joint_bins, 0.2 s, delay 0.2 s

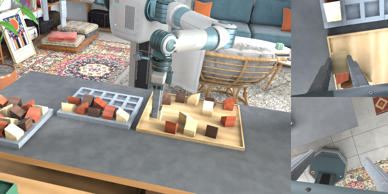R joints 107 29 -80 109 -69 102 -96, 514 -93 257, 0 0 -100, 0 -100 0, 128. L joints 89 71 -84 85 89 -94 -49, 578 590 80, 1 0 -100, -89 -46 -1, 39. Torso joints 619. Base. Camera 1329 1114 620, -70 -54 -47, -64 77 7

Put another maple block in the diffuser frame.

128 128 128 128 128 128 128 255 130 124 131 134 130 124 109 53 128 128 128 128
